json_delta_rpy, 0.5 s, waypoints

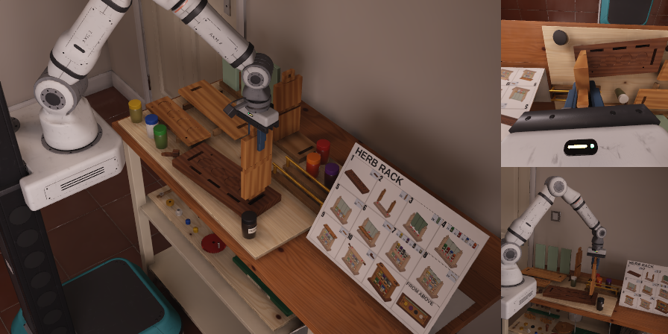R 421 -368 239, 0 0 -100, -11 99 0, 18. Base. Camera -419 -1443 1310, 46 61 -65, 80 -61 0

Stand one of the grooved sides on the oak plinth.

{"arm": {"position": {"x": 0.7, "y": 0.8, "z": -8.9}, "rotation": {"roll": -0.3, "pitch": -0.4, "yaw": -0.5}, "grip": 0.00}, "base": {"forward": 0.2, "left": 0.0, "turn_left": 0.0}}
